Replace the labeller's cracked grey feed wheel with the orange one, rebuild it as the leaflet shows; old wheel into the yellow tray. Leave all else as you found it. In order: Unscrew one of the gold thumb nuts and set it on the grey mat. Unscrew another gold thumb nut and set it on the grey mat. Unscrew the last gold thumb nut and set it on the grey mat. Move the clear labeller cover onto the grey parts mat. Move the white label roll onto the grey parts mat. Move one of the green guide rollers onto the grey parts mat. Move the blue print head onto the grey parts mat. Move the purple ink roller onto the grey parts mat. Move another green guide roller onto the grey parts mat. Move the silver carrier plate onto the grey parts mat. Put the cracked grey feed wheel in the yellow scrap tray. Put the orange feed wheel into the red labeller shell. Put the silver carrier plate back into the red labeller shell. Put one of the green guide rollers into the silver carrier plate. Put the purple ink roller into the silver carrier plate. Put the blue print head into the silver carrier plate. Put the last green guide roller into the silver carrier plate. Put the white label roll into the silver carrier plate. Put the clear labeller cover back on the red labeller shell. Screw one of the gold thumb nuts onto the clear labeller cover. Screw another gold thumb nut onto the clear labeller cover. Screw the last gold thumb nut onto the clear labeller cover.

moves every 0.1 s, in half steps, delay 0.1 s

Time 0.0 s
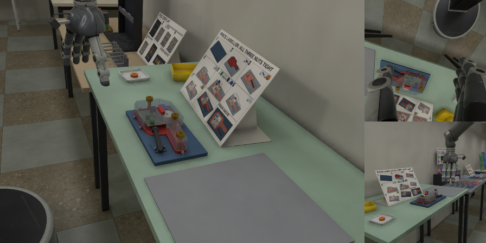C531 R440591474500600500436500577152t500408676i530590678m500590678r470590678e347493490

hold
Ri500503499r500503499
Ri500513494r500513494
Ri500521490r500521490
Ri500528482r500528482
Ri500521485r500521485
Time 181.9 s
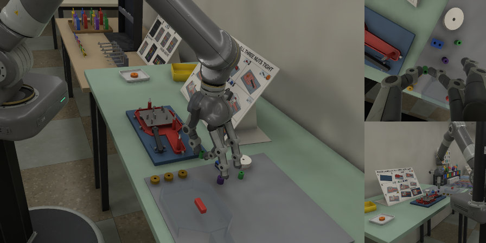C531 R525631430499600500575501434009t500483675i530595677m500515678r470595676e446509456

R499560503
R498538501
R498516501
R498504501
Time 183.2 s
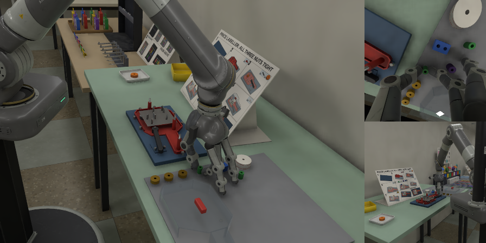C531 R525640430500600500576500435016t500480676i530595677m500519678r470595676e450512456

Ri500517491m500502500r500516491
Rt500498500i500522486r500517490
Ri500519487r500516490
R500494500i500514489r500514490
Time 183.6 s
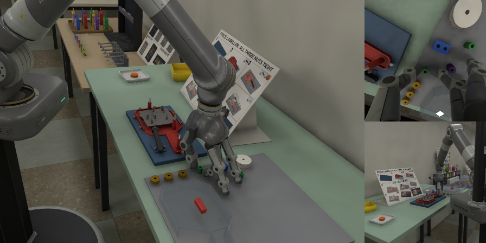C531 R525640430500600500576500435021t500477676i530612667m500521678r470610668e450512456

R500482500i500509493r500511491
R500472500i500506495r500508493
R500470500r500505496
R500478500
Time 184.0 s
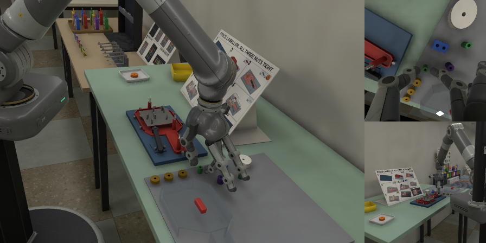C531 R525636430500600500576500434022t500476676i530624657m500522678r470622658e448510456

R502490499
hold
hold
hold
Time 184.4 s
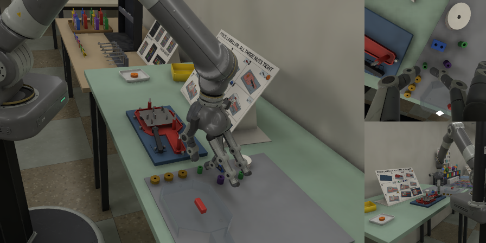C531 R525633430500600500576500435022t500476676i530623658m500522678r470624657e447510456

R498478501t500501500m500498500
R498456501t500504499i500499500m500494498r500498502
R496440505t500503500i500501499m500497500r500500499
R490438514500498500500t500503499m500497499r500499500
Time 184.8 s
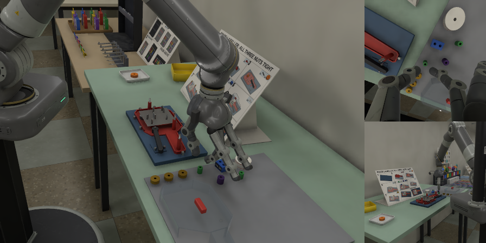C531 R525625430500600500576500434016t500478676i530621661m500518677r470624658e443506457

R480454532500490500500t500505499i500501499m500493498r500498502
R467476552497478499500t500501500i500504497m500499500r500503497
R455490577497464499500t500504499i500501499m500495498r500503497
R443496595498452497500t500500501i500504496m500501501r500504496
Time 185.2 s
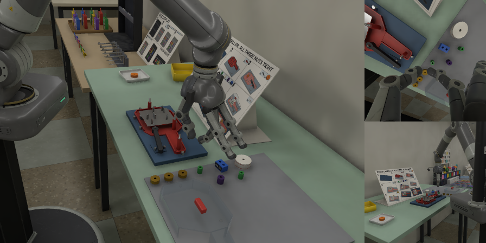C531 R518618442502600499585498448011t500481675i530622659m500515677r470621661e433500460

R435500602498442494500t500504499i500499500m500495499r500502498
R433500602498434494500t500500501i500502498m500501501r500505496
R434500603499430496500t500499501m500503502r500503497
R435500602499430496500t500498501m500505502r500505496
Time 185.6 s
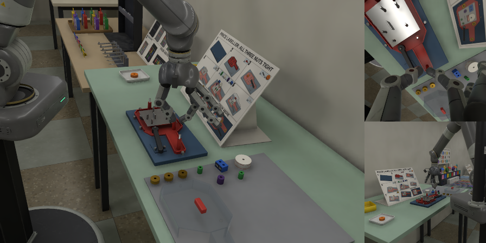C531 R504618465507600500600493495008t500482675i530624658m500514677r470620661e417493463

R437500601501440497500r500505496
R440500594501452497500
R451508578502466499500
R463518560503478501500
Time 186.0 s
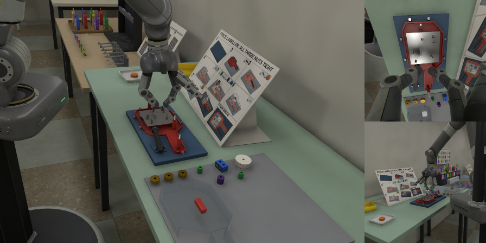C531 R491619486510599502594490534013t500481676i530625657m500517678r470624657e407491465

R478532536503490501500
R489538517
R498524504
R500508500
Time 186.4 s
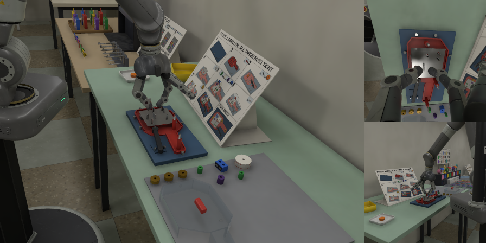C531 R488626491510599504592490538013t500481676i530625657m500517678r470625657e410492466

hold
hold
R500514500
R500528500500498500500
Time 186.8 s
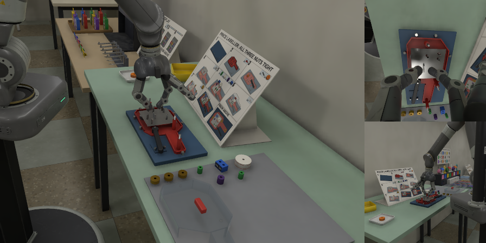C531 R487627491510599504592490538013t500481676i530625657m500517678r470625657e411492466

R500530500
R500524500
hold
R499504498
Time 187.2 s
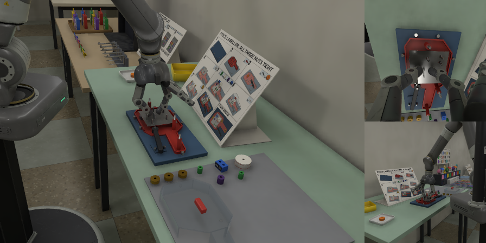C531 R488632491509599504592490538011t500482675i530625657m500517678r470625657e415493467

Rt500498501
Rt500497501
Rt500502501m500495500
Rt500504501
Rt500504500m500495500
Rt500505500m500494500
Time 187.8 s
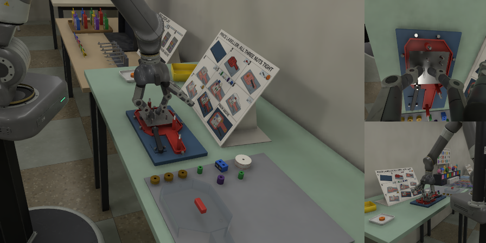C531 R487632491510599504592490538006t500484676i530625657m500513678r470625657e415493467

Rt500500499m500494500
Rt500501500m500499500
Rt500509496i500497503m500487493r500496503
Rt500518492i500493506m500475486r500493506
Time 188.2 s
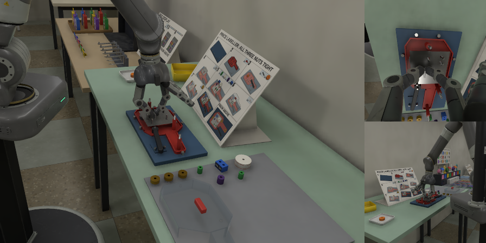C531 R488632491510599504592490538002t500486676i530625657m500510679r470625657e415493467

Rt500524488i500493506m500467480r500493506
R500492500i500492506r500492506
R500484500t500517492i500492506m500474486r500492506
R500478500t500511495i500492506m500482491r500492506
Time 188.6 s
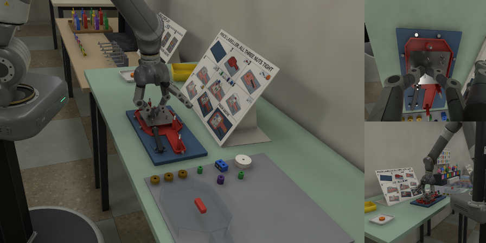C531 R488631491510599504592490539000t500488675i530617664m500509677r470616664e413493467

R500478500t500509496i500492505m500485493r500492505
R500480500t500511496i500492505m500483492r500492505
R500482500t500513495i500492505m500479490r500492505
R500488500t500515493i500492505m500476488r500492505
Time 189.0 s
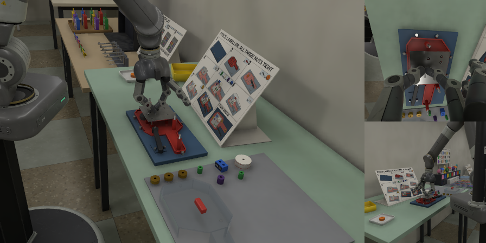C531 R487626491510599504592490539000t500488675i530607670m500509678r470607670e410492466

Rt500518491i500492505m500473485r500492505
Rt500520490i500494503m500470483r500494503
Rt500522489m500467480r500497501
R500496500
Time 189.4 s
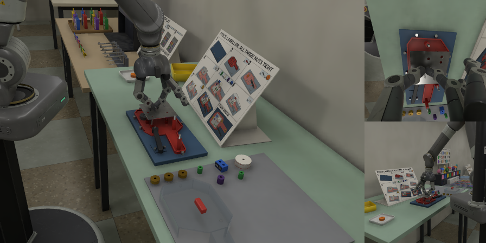C531 R487626491510599504592490539000t500489675i530598675m500509678r470598675e410492466

R502478496t500521489i500498500r500498501
R507460488i500498501r500497501
R519460471
R535472451
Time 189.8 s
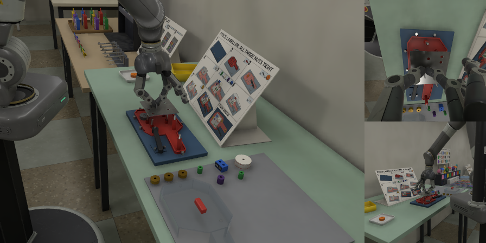C531 R489620489510599504592489539000t500489675i530596676m500509678r470596676e407491464

R552488426
R563498406
R569500397
R572500395
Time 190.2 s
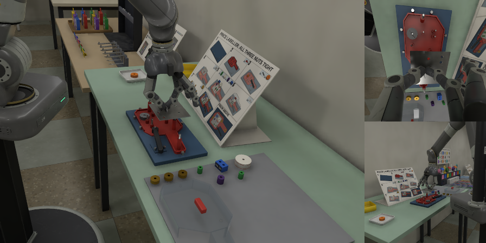C531 R501617471509599504592490539000t500489675i530596676m500509678r470594676e415493462

R573500392
R572500391
R572498391
R573498392
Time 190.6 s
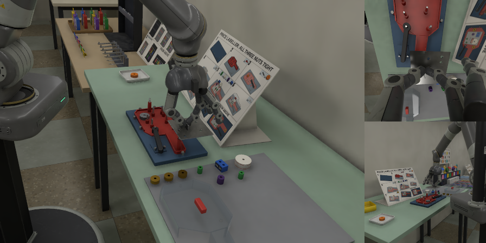C531 R517617447509600504592490539000t500489675i530596676m500509678r470594676e429498456

R573500392
R572500391
R573500392
R572500395
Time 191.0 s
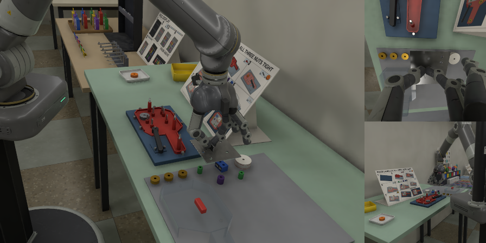C531 R533617423509600504592490539000t500489675i530596676m500509678r470594676e444508446

R562504409e556552461
R549510425e546548468
R533530452e534540475
R519556471e527534482
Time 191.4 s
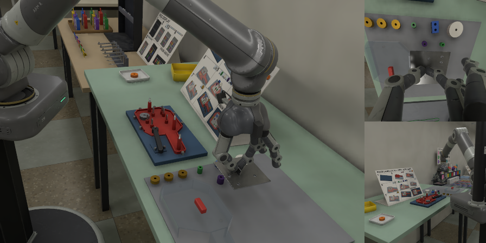C531 R546619404509600504592490539000t500489675i530596676m500509678r470595676e455520438

R510574489
R502578499
R498564501
R498542501
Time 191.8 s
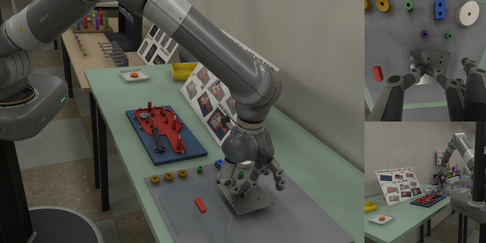C531 R547635401509600504592490539000t500489675i530596676m500509678r470594676e460526435

R499520503
hold
hold
Rt500511495m500482492
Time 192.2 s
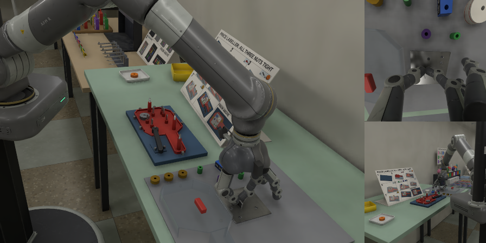C531 R547639401510599504592490538000t500489675i530596676m500509677r470594676e460526435

Rt500501500m500499500
Rt500498500m500501500
Rt500497500m500503500
Rt500496499m500503499
Rt500492500i500508496m500508500r500509496
Rt500491500i500517490r500517491
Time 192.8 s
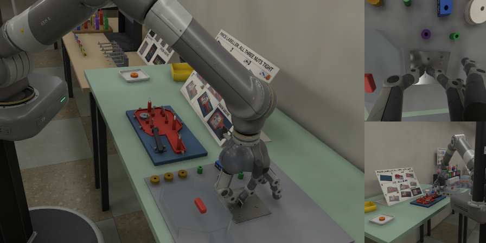C531 R547639401510599504592490539004t500486675i530596676m500513678r470595676e460526435

Rt500490501i500517490r500517491
Rt500491501i500516489r500516489
Ri500514489r500514489
R499496498t500494502i500511491r500512491
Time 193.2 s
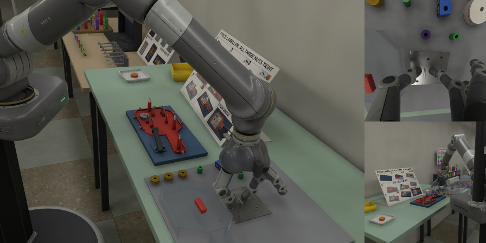C531 R547639402510599504592490539018t500478675i530614665m500519678r470614666e460526435

R500484500i500508494r500508493
R500472500r500504497
R498468501t500503500
R500478500t500505500r500501499
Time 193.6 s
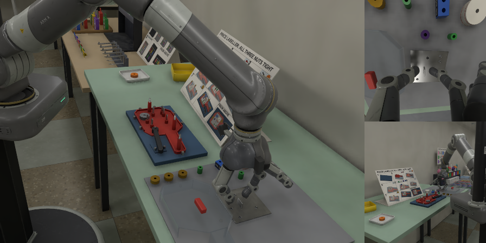C531 R547635402510599504592490539023t500473677i530625657m500519678r470624657e459524436

R502490499t500505499
R500498500
hold
hold
R500478500t500492500m500508500
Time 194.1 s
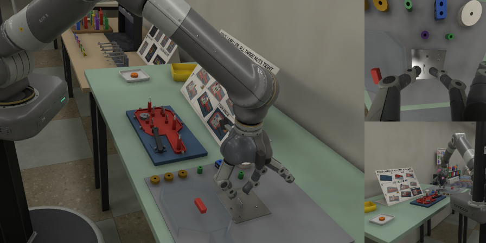C531 R547633402510599504592490539018t500478676i530624657m500519678r470624657e458524436

R498456501500498500500t500490500m500511500
R494440506
R488440515500498500500
R477458534500490500500m500502500
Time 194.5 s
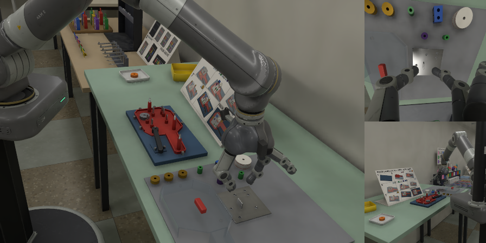C531 R546623402510599504591489540036t500469676i530624657m500529678r470624657e454519438

R461480554501480502500
R446492574499468503500
R435496588498456504500
R429498596498444504500
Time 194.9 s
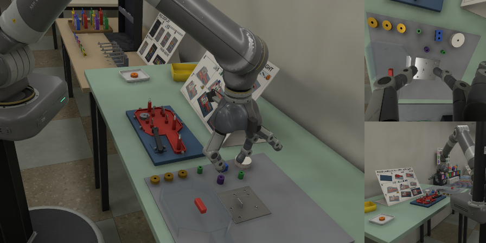C531 R537618416509599505582490557039t500468676i530624657m500530678r470624657e444509444

R428500598498434504500
R428500598498424504500
R426500599498414504500
R427500600495410503500
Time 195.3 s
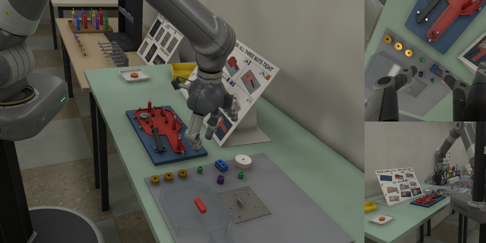C531 R521618438504600506541493591039t500468676i530624657m500530678r470624657e432500449

R427500600495410503500
R427500600497410502500
R427500600496414501500
R427500600497424499500
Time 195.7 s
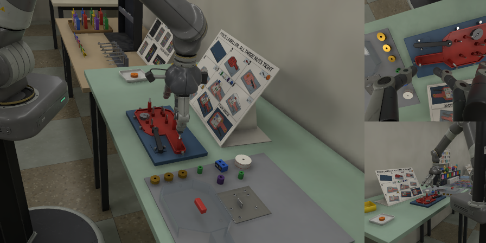C531 R504618460500600503472497596039t500468676i530624657m500530678r470624657e420494455

R425500601498434501500
R428500598498446501500
R432500590498458501500
R442508576500472500500
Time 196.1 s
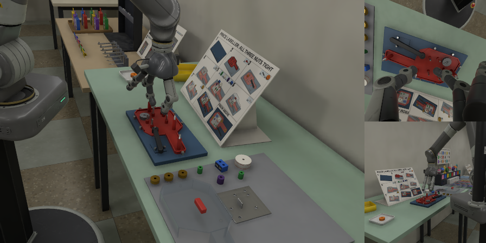C531 R488618483500600500431500572039t500468676i530624657m500530678r470624657e410491461

R458518556500482500500
R476530533501492502500
R489538517
R497526507503500501500
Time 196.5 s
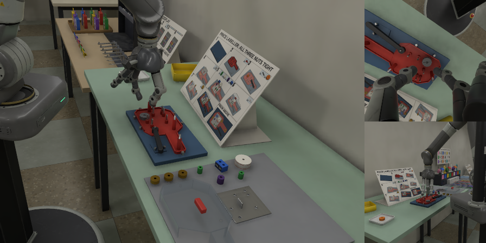C531 R480623493500600499423501564039t500468676i530624657m500530678r470624657e411492462

hold
hold
hold
hold
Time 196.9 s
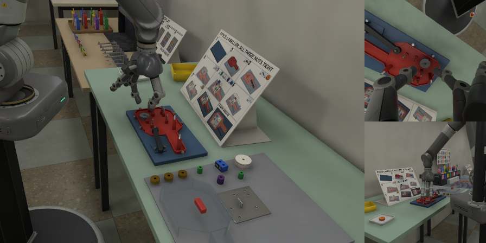C531 R480625494500600500423500563039t500468676i530624657m500530678r470624657e412492462

hold
R499500498
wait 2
R500522500
R500546500
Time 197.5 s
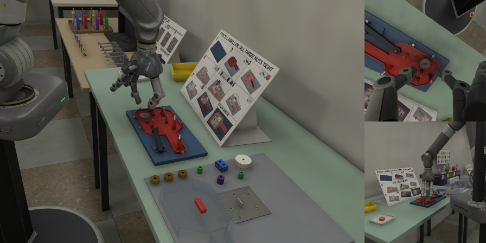C531 R480627494500600500423500563039t500468676i530624657m500530678r470624657e413492462

R503550501
R501540502
R498522501
hold
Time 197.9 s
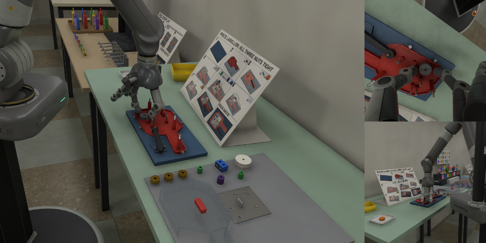C531 R480636494500600500423500563039t500468676i530624657m500530678r470624657e420495462

R499500498
hold
Rt500504500m500495500
Rt500505500
Rm500495500
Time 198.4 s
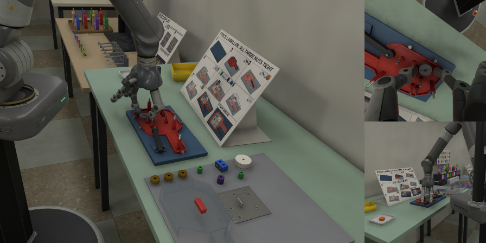C531 R480636494500600500423500563036t500469676i530624657m500528678r470624657e420494462

Rt500505500m500495500
Rt500502500m500499500
Rt500503499i500499501m500495498r500499502
Rt500506498i500495504m500491497r500494505
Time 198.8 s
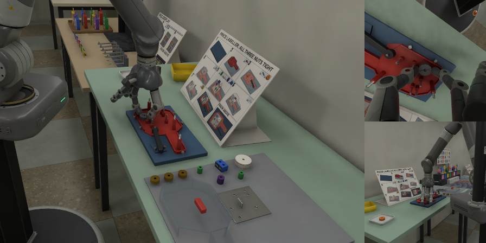C531 R480636494500600500423500563030t500472676i530624657m500525678r470624657e420494462

Ri500491508r500493506
Rt500506498m500491497r500492506
R500492500i500492506r500492506
R500484500i500492506m500492498r500492506
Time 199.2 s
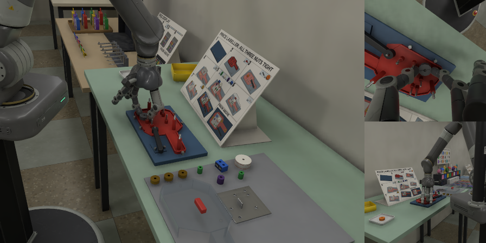C531 R480636494500600500423500563027t500473676i530616665m500523677r470616664e420494462

R500476500t500505499i500492506m500493499r500492505
R500470500t500503499m500496499r500492505
R500454500i500501499m500496499r500493504
R500438500i500505496r500498501
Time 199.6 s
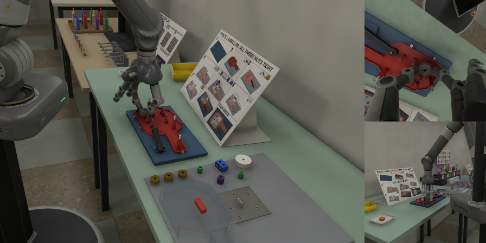C531 R480628494500600500423500563028t500473676i530609670m500524678r470607670e414492462

R500442500i500507495r500502499
R500458500
R502478499t500504499i500505496m500494498r500501500
Rt500503499m500495498r500498501
